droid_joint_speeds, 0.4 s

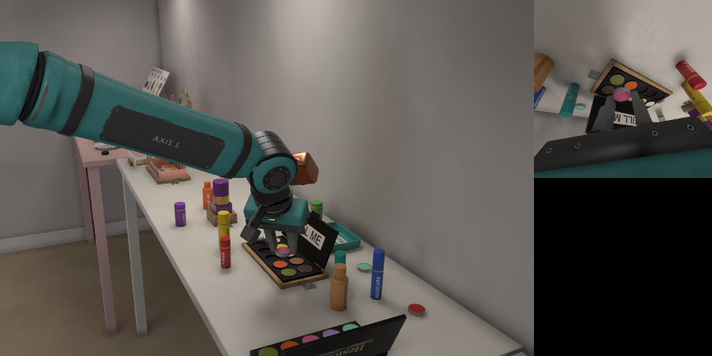R joints 9 -2 115 23 46 -51, 696 -36 79, 41 23 -88, -48 88 0, 29. Camera 79 -654 492, 65 70 -30, 73 -68 0

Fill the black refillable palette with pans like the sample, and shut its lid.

[-0.25, 0.11, -0.04, -0.19, -0.18, 0.48, 0.75]
